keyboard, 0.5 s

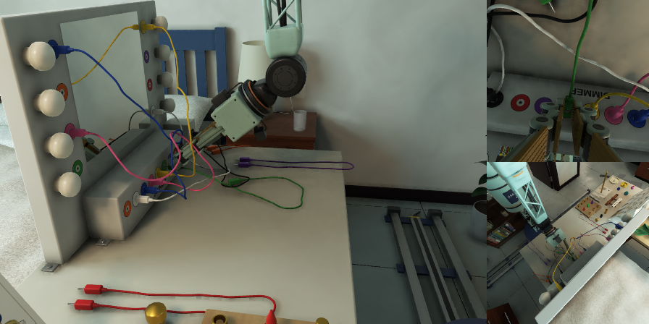R -166 396 914, -76 64 15, -19 0 -98, 12. Camera 479, -1 41 91, 100 2 0

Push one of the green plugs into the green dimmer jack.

> a11 w2 x12
